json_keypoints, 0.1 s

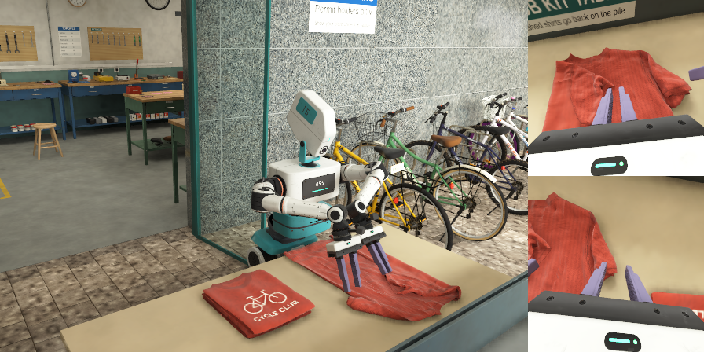R 655 -300 894, 37 0 -93, 0 -100 0, 44. L 639 -98 885, 68 0 -73, 0 -100 0, 16. Base. Camera 1612 -1411 1741, -77 57 -30, 59 81 2
{"right": {"points": [610.2, -300.5, 1005.7, 654.9, -267.9, 894.4, 654.9, -332.3, 894.2]}, "left": {"points": [557.3, -98.1, 972.9, 638.8, -116.2, 884.9, 638.9, -80.5, 884.9]}, "base": [0.0, 0.0, 0.000]}

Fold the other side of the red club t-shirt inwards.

{"right": {"points": [610.3, -300.6, 1005.7, 655.0, -268.0, 894.4, 655.0, -332.4, 894.2]}, "left": {"points": [555.1, -98.0, 984.5, 636.1, -116.2, 896.0, 636.1, -80.5, 895.9]}, "base": [-0.1, 0.0, 0.000]}
